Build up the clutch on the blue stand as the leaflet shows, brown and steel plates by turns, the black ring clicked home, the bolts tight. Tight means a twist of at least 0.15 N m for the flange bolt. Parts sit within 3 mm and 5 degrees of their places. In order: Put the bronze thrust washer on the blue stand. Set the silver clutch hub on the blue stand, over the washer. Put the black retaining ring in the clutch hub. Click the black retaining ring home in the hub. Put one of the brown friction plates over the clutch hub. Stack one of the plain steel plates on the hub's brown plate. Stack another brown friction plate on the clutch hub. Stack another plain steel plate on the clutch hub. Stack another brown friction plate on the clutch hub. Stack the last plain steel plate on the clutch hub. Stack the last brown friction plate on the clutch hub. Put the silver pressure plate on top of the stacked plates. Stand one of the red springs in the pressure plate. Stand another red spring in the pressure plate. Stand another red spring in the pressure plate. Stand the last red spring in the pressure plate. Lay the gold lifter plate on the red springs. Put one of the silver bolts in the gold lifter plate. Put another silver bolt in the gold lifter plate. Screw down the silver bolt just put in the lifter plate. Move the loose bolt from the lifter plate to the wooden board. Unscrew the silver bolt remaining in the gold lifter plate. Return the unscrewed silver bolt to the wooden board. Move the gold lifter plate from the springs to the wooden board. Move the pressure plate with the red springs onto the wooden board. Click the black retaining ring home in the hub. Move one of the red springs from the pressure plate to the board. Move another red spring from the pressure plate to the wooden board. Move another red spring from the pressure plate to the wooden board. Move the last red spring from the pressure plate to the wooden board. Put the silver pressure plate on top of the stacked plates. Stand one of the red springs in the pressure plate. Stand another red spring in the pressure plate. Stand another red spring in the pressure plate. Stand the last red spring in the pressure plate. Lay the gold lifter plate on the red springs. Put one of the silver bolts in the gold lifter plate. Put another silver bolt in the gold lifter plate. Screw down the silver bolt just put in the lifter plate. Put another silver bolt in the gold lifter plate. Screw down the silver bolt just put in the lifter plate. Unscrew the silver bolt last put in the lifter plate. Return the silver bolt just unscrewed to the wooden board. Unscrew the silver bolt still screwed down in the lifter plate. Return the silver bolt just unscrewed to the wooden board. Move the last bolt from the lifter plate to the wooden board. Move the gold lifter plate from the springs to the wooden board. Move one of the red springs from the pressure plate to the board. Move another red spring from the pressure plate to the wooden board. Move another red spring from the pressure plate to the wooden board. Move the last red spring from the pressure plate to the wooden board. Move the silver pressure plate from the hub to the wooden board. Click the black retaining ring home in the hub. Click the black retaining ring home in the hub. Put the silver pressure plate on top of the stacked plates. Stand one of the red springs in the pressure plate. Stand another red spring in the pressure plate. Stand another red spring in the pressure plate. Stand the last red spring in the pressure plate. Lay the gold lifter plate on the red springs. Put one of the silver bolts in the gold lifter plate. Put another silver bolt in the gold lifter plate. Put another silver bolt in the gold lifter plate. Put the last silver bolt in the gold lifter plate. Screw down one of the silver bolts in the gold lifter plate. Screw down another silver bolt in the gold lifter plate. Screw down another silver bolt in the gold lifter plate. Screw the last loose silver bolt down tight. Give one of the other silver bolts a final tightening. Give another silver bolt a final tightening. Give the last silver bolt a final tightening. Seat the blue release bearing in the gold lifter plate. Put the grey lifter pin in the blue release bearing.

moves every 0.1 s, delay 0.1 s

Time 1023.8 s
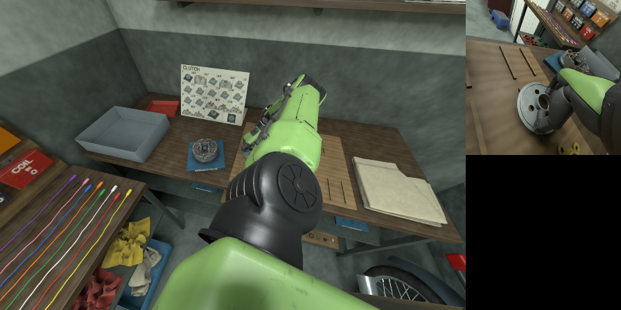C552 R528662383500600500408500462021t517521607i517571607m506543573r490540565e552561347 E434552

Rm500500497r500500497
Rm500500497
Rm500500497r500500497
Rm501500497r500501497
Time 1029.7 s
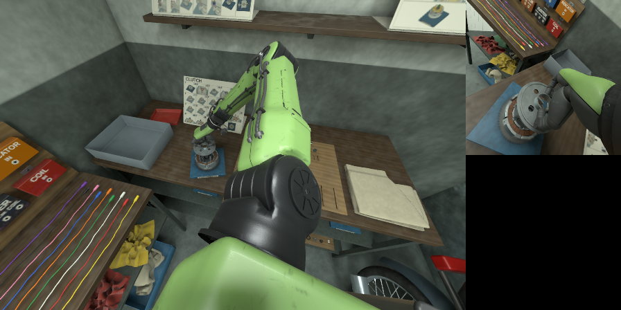C552 R468648377500600501400500492020t517522606i517570608m506544563r490542556e530545354 E434552

R500505500e500506500
R500513500e500514500
R500521500e500520500
R499523500e500522500
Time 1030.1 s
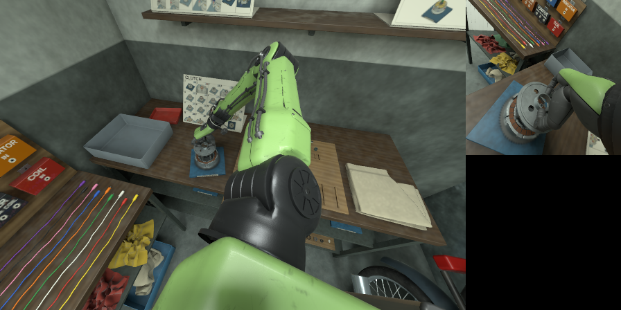C552 R468648377500600500400500492020t517522606i517570608m506544563r490542556e531544355 E434552

R499520500e499521500
R499513500e499515500
hold
hold
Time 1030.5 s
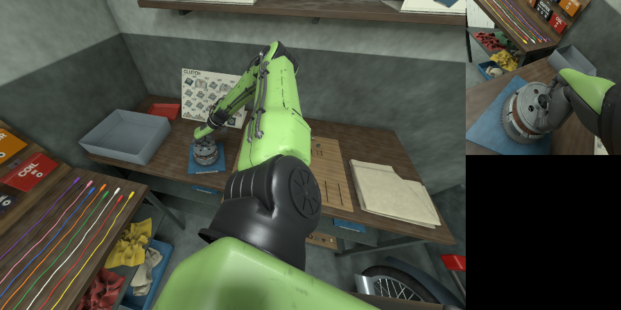C552 R468648377500600500400500492020t517522606i517570608m506544563r490542556e530545354 E434552

hold
hold
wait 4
R500498500
hold
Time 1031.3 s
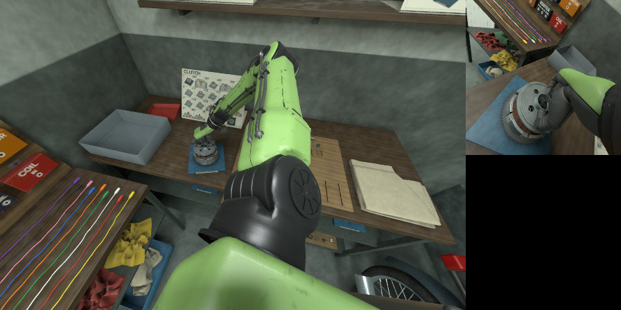C552 R468648377500600500400500492020t517522606i517570608m506544563r490542556e531545354 E434552

hold
R500499499
hold
Rt499505498i501493497m500501500r500501500
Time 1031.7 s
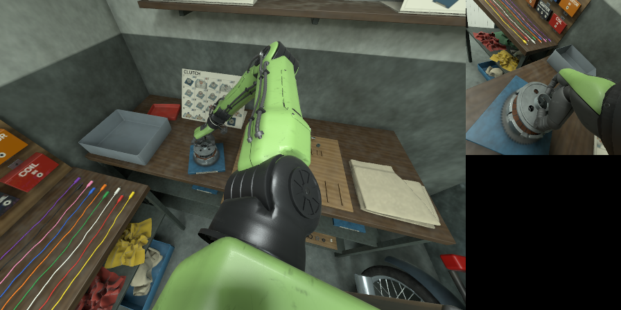C552 R468648377500600500400500492020t517522606i517570608m506544563r490542556e531545354 E434552

hold
R500500500500501500500
R500502500501503500500
R499503500501504500500
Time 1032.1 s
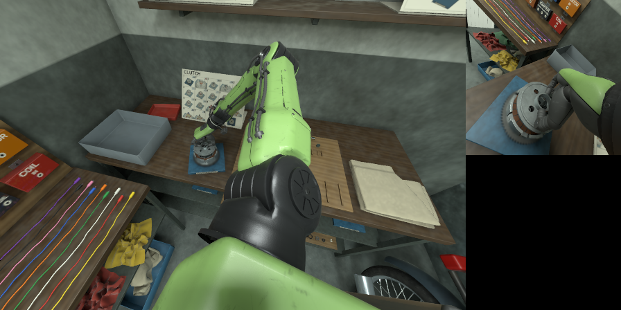C552 R468648377500600500400500492021t516522606i517570607m506545563r490543556e531545354 E434552

R499502500501503500500
R500501500
R500500500
hold
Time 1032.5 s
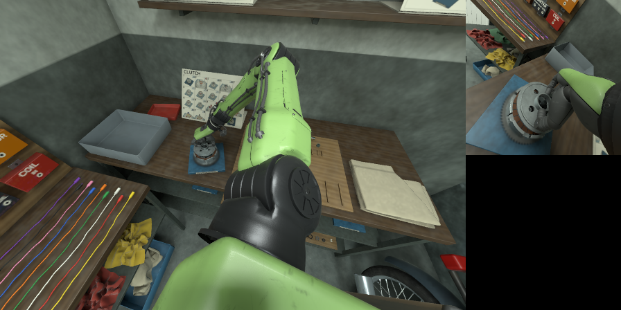C552 R468649377500600502400500497021t516522606i517570607m506545563r490543556e531546354 E434552

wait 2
R500500500
R500501500
R500502500
R500502500
R500502500
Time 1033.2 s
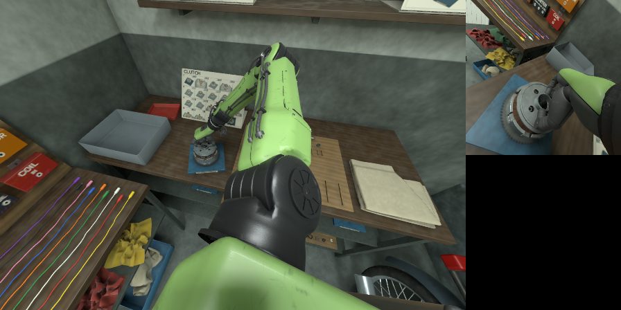C552 R468649377500600502400500496021t516522606i517570607m506545563r490543556e531545354 E434552

R499503499
R499504499
R499504500
R500504500
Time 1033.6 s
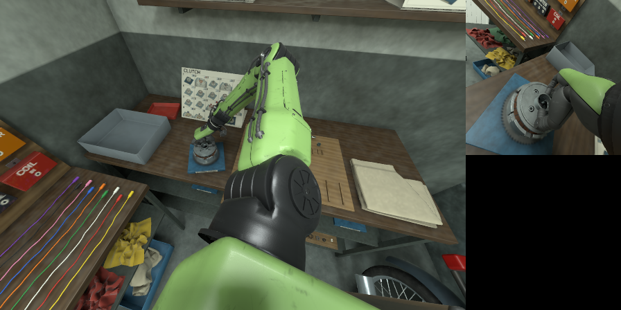C552 R468649377500600502400500497021t516522606i517570607m506545563r490543556e531545354 E434552

R500504500
R500505500
R500505500
R500504500
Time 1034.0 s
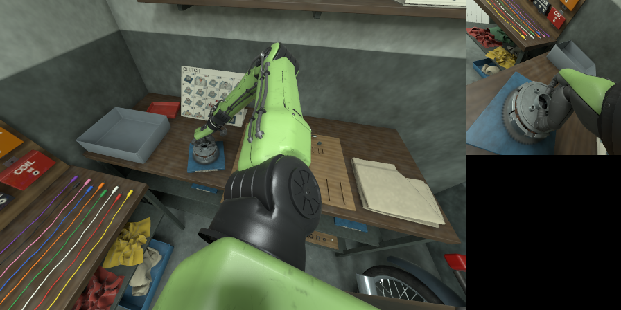C552 R468649377500600502400500496021t516522606i517570607m506545563r490543556e531545354 E434552

R500504500
R500504500
R500503500
R500503500
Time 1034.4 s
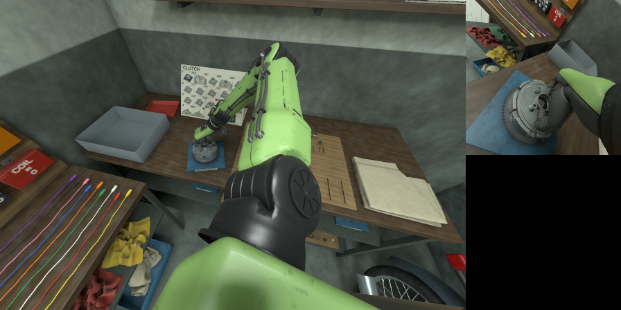C552 R468649378500600502400500497021t516522606i517570607m506545563r490543556e531545354 E434552

hold
R500502499
hold
hold
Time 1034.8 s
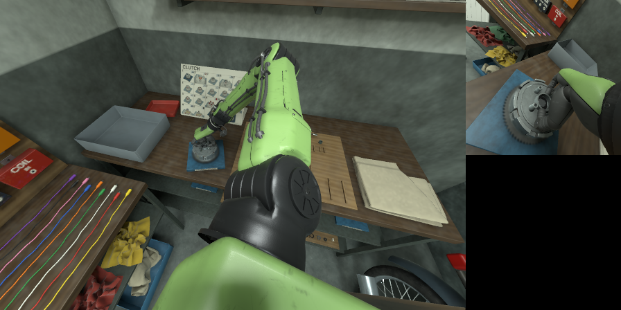C552 R468649377500600502400500497021t516522606i517570607m506545563r490543556e531546354 E434552

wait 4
R499501500t500503499i500496499
Rt501500500i500499500
Rt500498500i500501500
Rt500497500i500503500
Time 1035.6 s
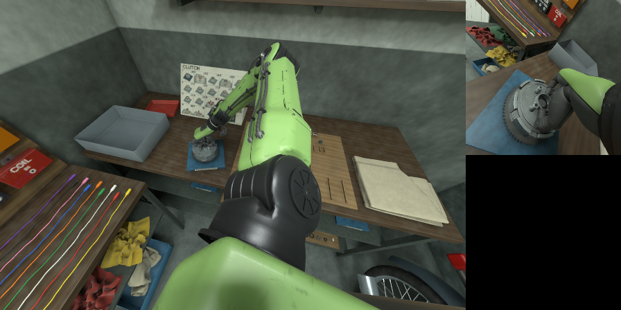C552 R468648378500600502400500497021t517522606i517571608m506545563r490543556e531545355 E434552

R500500500500501499500t499497500
hold
hold
hold
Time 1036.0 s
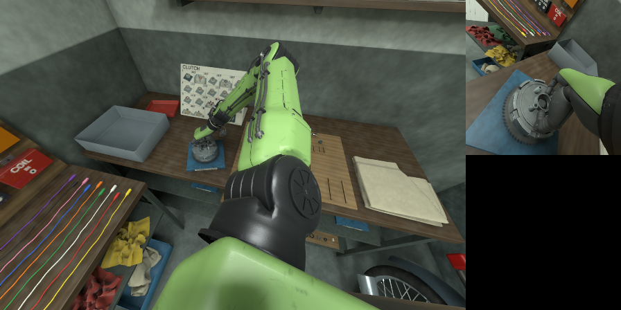C552 R468649378501600502400501497026t516519607i517574608m506545563r490543556e531545354 E434552

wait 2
R500498500
R500492500e500492500
R500485500i500501500m500500501e500485500
R501481499m500499505r500498504e501482500
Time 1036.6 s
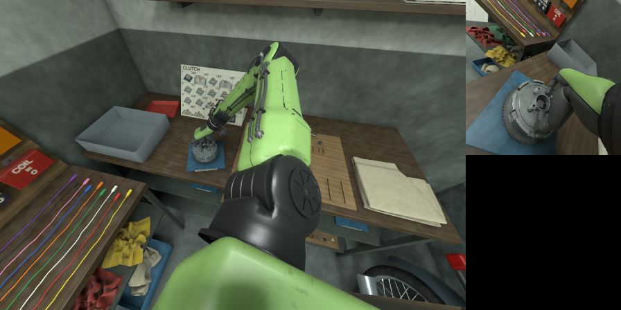C552 R468649378501600502400501497026t516519607i517574608m506545563r490543556e531546354 E434552

R501484499m500500506r500497506e501485500
Rm500500506r500497507
Rm500500505r500499506
Rm500499505
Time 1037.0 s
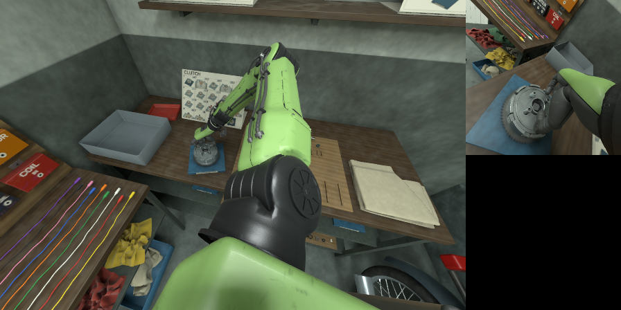C552 R468649378501600502400501497026t516519607i517575608m506545569r490540563e531545355 E434552

hold
Rr500500501
hold
Rm500500501
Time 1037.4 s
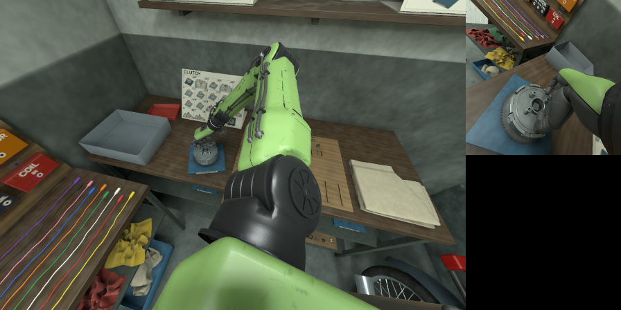C552 R468649378501600502400501497026t516519607i517575608m506544574r490540565e531545354 E434552

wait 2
Rt500500501i499501502
Rt501496508i498507510
Rt503486515i498519516
Rt499475515i499524513
Rt499474508i501518506
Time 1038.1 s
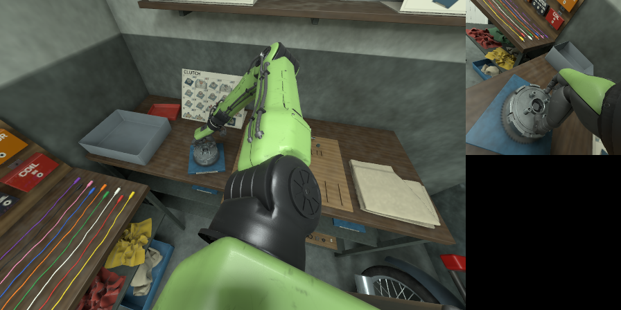C552 R468649378501600502400501497042t518510618i514589622m506544574r490540566e531545354 E434552

Rt500483502i501508501
Rt499493499i501505499
hold
Rt498499500
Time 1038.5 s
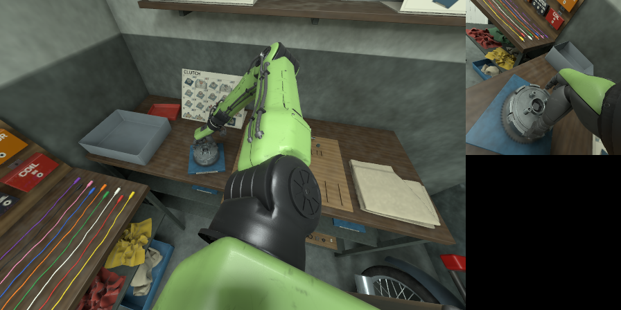C552 R468649378501600502400501497070t516489623i515604624m506544574r490540566e531545354 E434552

hold
R500497500
R500491500e500492500
R500484499e500484500
R500480499e500480500
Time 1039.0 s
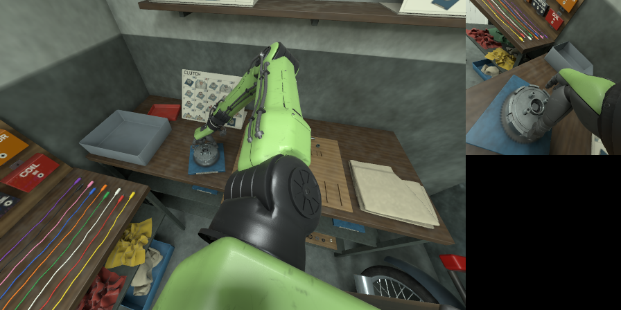C552 R468649378501600502400501497072t515488623i515605624m506544574r490540566e531545354 E434552

R500480499e500481500
R500487499e501487500
hold
R500500500
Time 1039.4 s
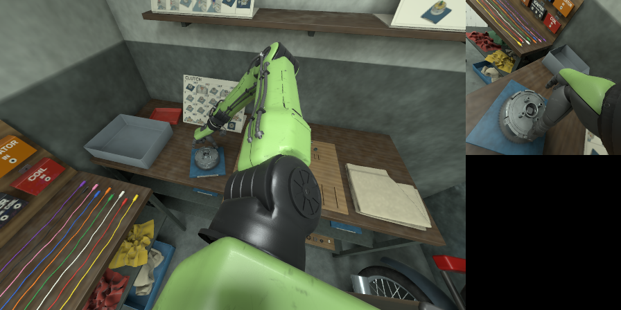C552 R468649378501600502400501497072t515488623i515605624m506544574r490540566e531545355 E434552

hold
hold
hold
R507500509499503500500t500510502i500489502
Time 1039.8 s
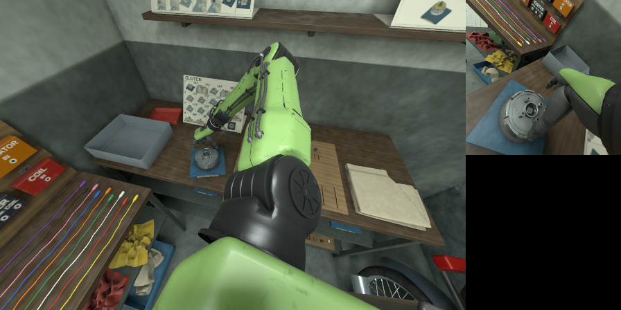C552 R468649377501600502400501497072t515488623i515605624m506544574r490540566e531545354 E434552

R515502519498508501500t500517502i500482502
R524506526497513501500i500483501
R530508529497516500500t500511500i500488500
R535510529497517499500t500509499i500488500
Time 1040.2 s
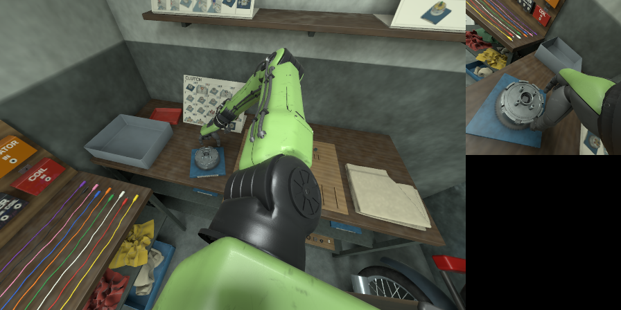C552 R476651386500600498401500511047t515503625i515587625m506544574r490540566e535548354 E434552

R538512527498517499500t500510499i500488500
R540513524498518498500t500511500i500488500
R542513522498518498500t500511500i500489500
R543512520498517498500t500510500i500495500
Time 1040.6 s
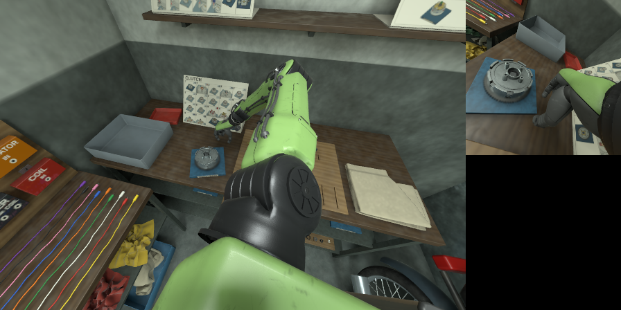C552 R492656397501600494407503537028t515515624i516573625m506544574r490540566e542554352 E434552

R543511518498517498500t500509500i500496500
R543509517498518498500t500501500i500496499
R544508516498518498500t500504499i500490498m500500497r500500498
R544507514499518498500t500499500i499500500m500499500r500500501
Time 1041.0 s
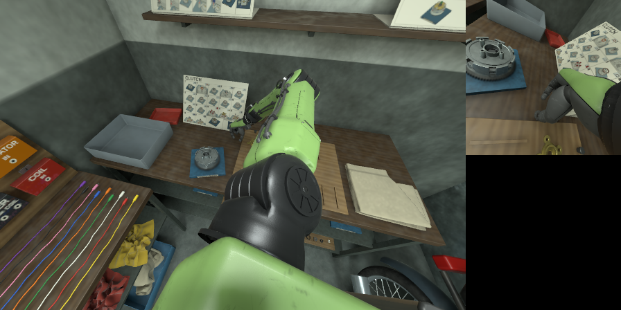C552 R511660405501600490420506560017t515523624i516567625m506544574r490540566e548559349 E434552

R544507512499518498500t500505499i500498500m500499500r500501500
R543506509498518497500t500501500i500504501m500500502r500500501
R542505507498517497500t500502500i500499500
R539506504499517497500t500505499i500495499m500500498r500500498
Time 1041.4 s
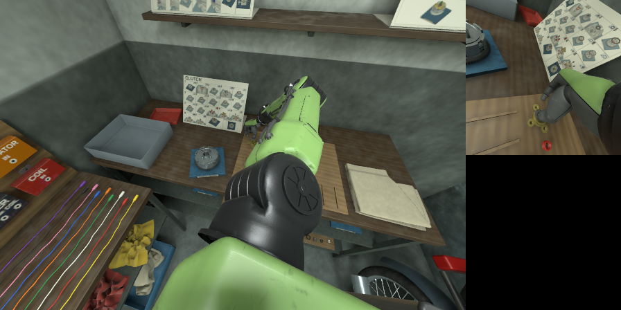C552 R530663409501599487439511579013t515526624i516566625m506543574r490540566e553562347 E434552

R537507501499518498500t500501500i500499500m499500500r500500501
R531508498499516498500t500499501i500503501r500500501
R524509495500514498500m500500501
R516509494500511498500
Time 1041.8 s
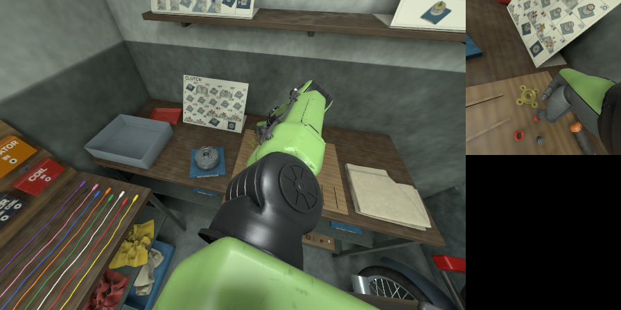C552 R545666409500599485461514591013t515527624i516565625m506543574r490540566e556564345 E434552

R510507495501508498500
R505504497501505499500
R503502498
R501501498500501499500
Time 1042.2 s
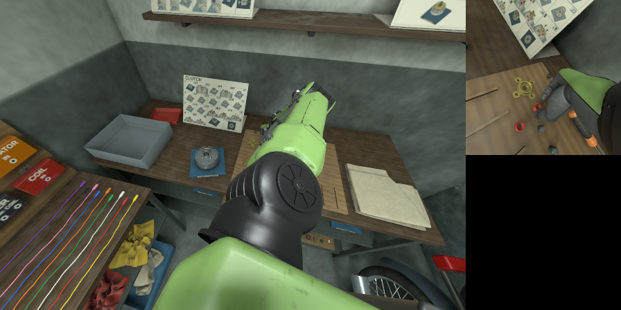C552 R550669408500599486471513595014t515526625i516567626m506543574r490540566e558564344 E434552

hold
R499500500500500500500
hold
hold
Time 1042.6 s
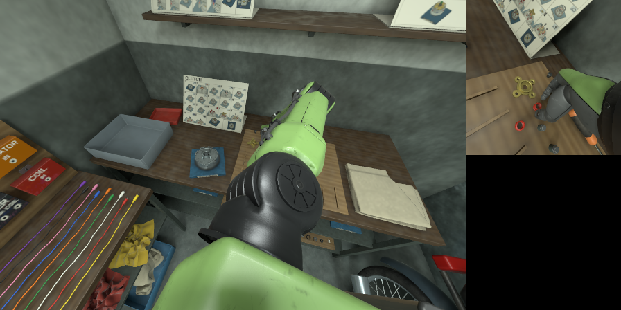C552 R550669407500599486472514595014t515526625i516567626m506543574r490540566e558564344 E434552

hold
hold
R500502500501503500500
R500504500503507499500
R500506499505510499500
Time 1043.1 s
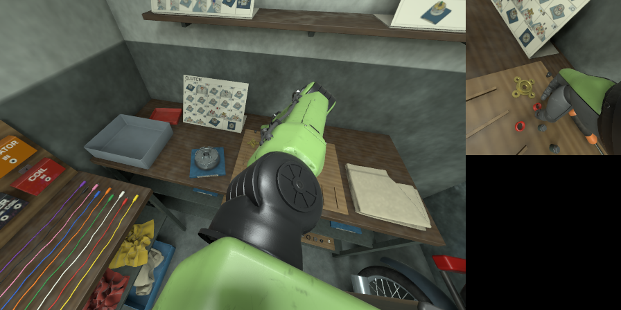C552 R550670408500599487475512596014t515526625i516567626m506543574r490540566e558564344 E434552

R500506499506511499500
R500506498506511499500
R500505498506509499500
R500504499505505499500
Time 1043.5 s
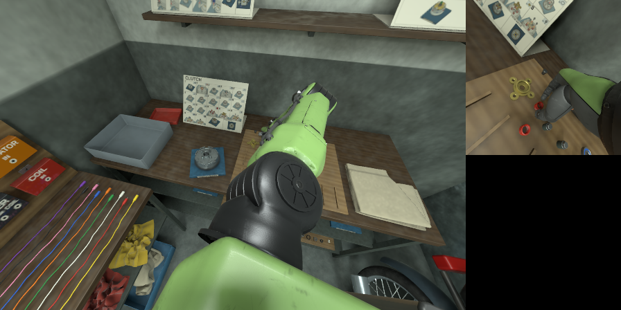C552 R550673407500600496491504599014t515526625i516567626m506543574r490540566e559564343 E434552

R500503499503501500500
R500503499501499500500
hold
R500500500500499500500
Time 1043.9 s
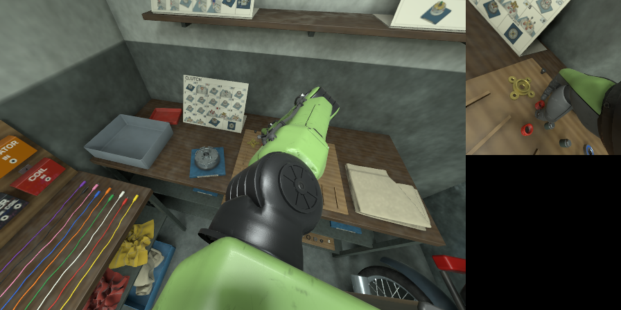C552 R550674407500600500493500600014t515526625i516567626m506543574r490540566e561566342 E434552

R500500500
Rt500507500i500494500
R500500500
Rt500507500i500493500
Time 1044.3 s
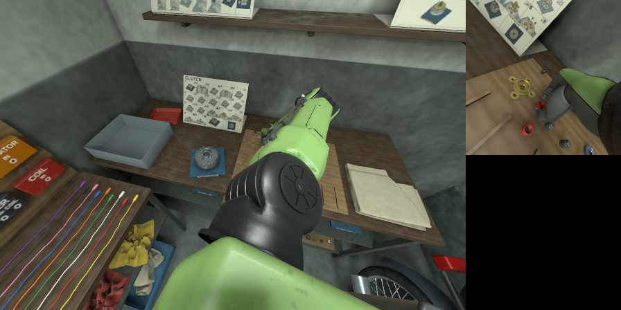C552 R550674407500600500492500600010t515529625i516564626m506543574r490540566e561567341 E434552

Rt500506500i501493500
Rt500503499i500495499
Rt500506498i501492497m500500498r500500497
Ri501493497m500500497
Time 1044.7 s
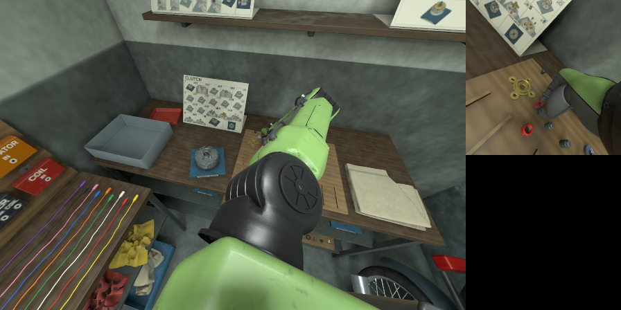C552 R550674407500600500492500600005t515532625i515561626m506543574r490540566e561567341 E434552

Rt501510498i502492498m500500497r500500497
Ri501492498m500500497r500500497
hold
Rm500500497r500500497
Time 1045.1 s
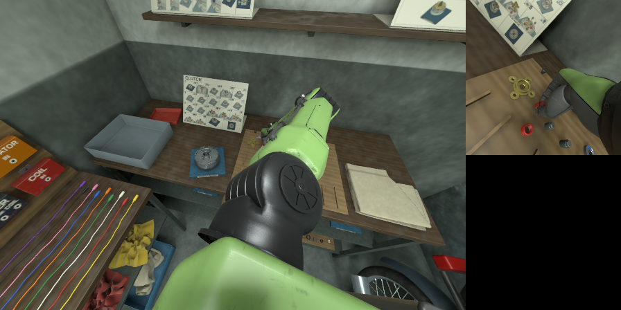C552 R550674407500600500492500600004t515533625i516560626m506544570r490540562e561567341 E434552

R500499500499500500500
R500496501497500500500
R500494502495497501500m500500498r500501499
R499492502492493503500
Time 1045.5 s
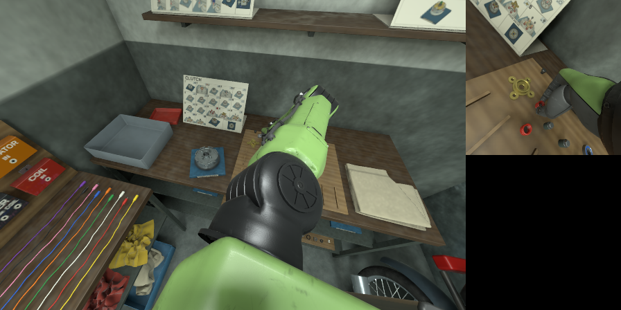C552 R550673407500600497491503600004t515533625i515560626m506544568r490540560e560566342 E434552

R500490501490491504500
R501488501491490504500
R501489501493492504500
R500490500495494503500
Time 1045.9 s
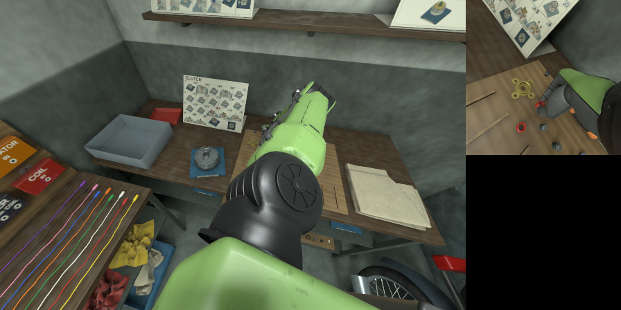C552 R550669408496599484478515596004t515533625i515560626m507544567r490541559e558564344 E434552

R499493500496496502500
R500495500498498501500
R500497500499499501500
R500499500500499500500
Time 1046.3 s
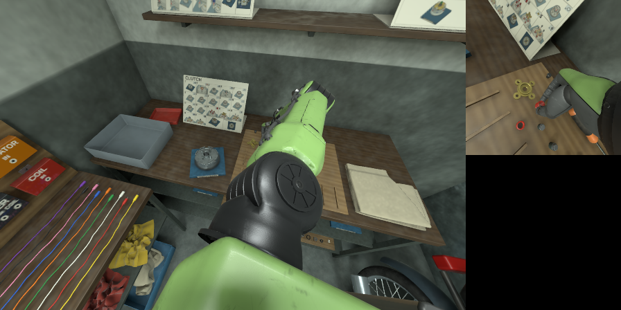C552 R550666407494598479472519594004t515533625i515560626m507544567r490541559e558564344 E434552

hold
hold
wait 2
B500500501
B500500511
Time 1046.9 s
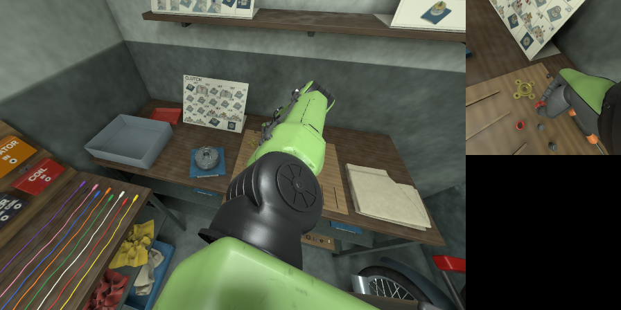C552 R550666407494598479472519594004t515533625i515560626m507544567r490541559e558564344 E434552

B501500528
R498499500 B501500545
R496499500t499508498 B501500552
R497499500 B501500547
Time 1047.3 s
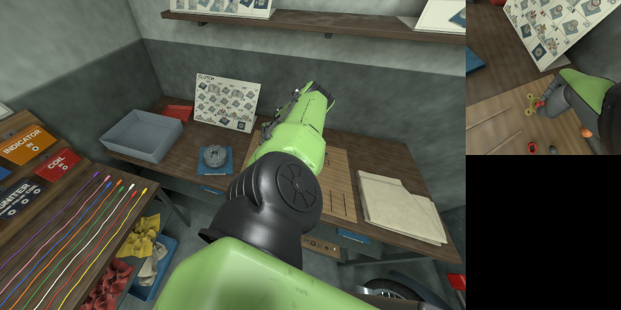C552 R549666408494598479472519594004t515533625i515560626m507544567r490541559e560564343 E434552

B501500532
B501500514
R504500499
hold
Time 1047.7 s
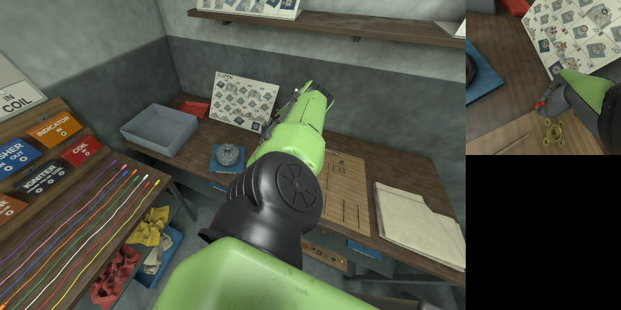C552 R550666408495598479472519594004t514533625i515560626m507544567r490541559e558563344 E434552

hold
hold
R498499500500499500500
R495499499501496501500
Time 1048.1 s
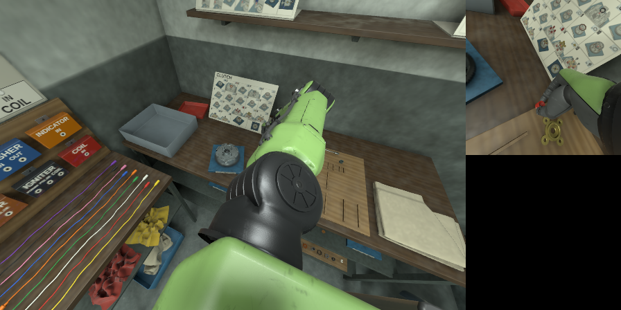C552 R550666407494598479472519594004t514533625i515560626m507544567r490541559e558564344 E434552

R490499499501491502500
R484498498502487502500
R480497498502484502500
R478496496502482502500
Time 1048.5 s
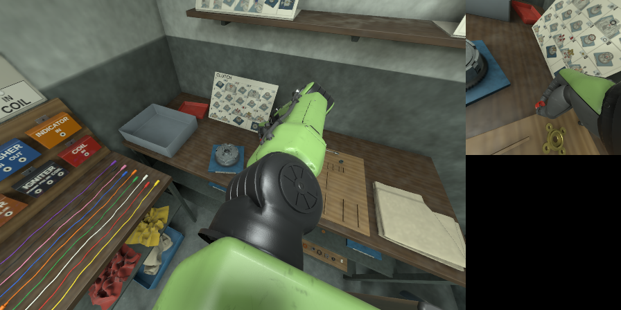C552 R544665407495598480457516589004t514533625i515560626m507544567r490541559e558564344 E434552

R477495495502481503500
R478494495502482503500t501509498
R478494495503482502500
R478494494503482502500
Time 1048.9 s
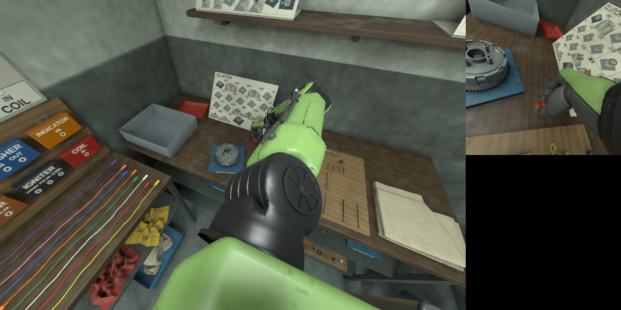C552 R535663406497598482434512574004t515533625i515560626m507544567r490541559e557565345 E434552

R477493494502482503500
R478492493502481502500
R478492492503481502500
R478492492502482502500
